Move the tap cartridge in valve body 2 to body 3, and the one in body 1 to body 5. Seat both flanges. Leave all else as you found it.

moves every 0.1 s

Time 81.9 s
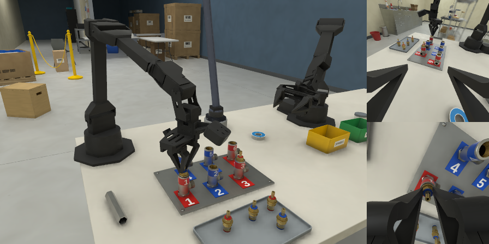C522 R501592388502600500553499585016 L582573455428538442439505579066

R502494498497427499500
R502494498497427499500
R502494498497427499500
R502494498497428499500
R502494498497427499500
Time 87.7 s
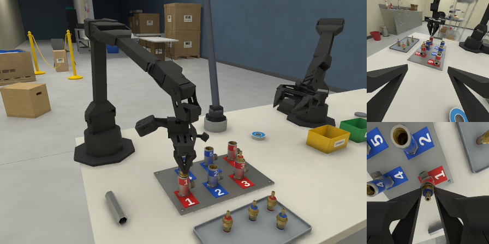C522 R501591388502600500508500400017 L582573455428538442439505579066

hold
hold
R502494498498486499500
R502494498498462499500
R502494498497440499500
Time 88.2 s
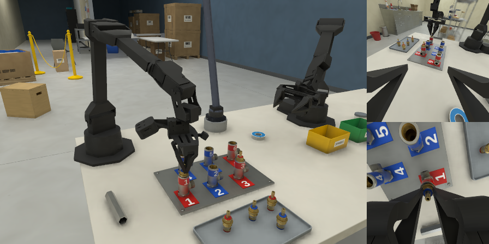C522 R501591388502600500532499405016 L582573455428538442439505579066

R502494498497429499500
R502494498497427499500
R502494498497427499500
R502494498497427499500
R501494498497427499500
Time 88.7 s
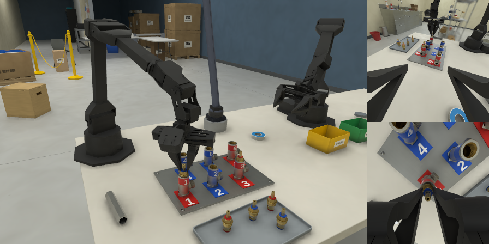C522 R501591388502600500596498473016 L582573455428538442439505579066

R502495498497428499500
R502495498497428499500
R502495498497428499500
R502495498497427499500
R502495498497427499500
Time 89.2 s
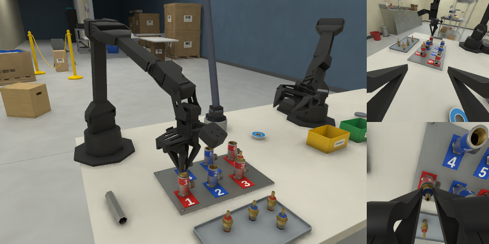C522 R501591388502600500560499580016 L582573455428538442439505579066

R502495498497427499500
R502495498497427499500
R502495498497428499500
R502495498497428500500
R502495498497428500500
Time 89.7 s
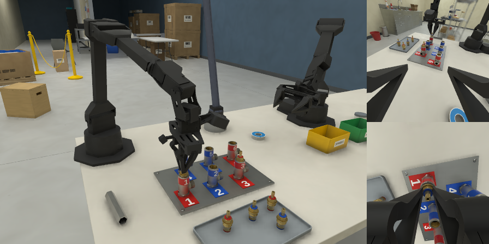C522 R501591388502600500467501595016 L582573455428538442439505579066

R502495498497427500500
R502495498497426499500
R502496498497426499500
R502496498497427499500
R502496498497428499500
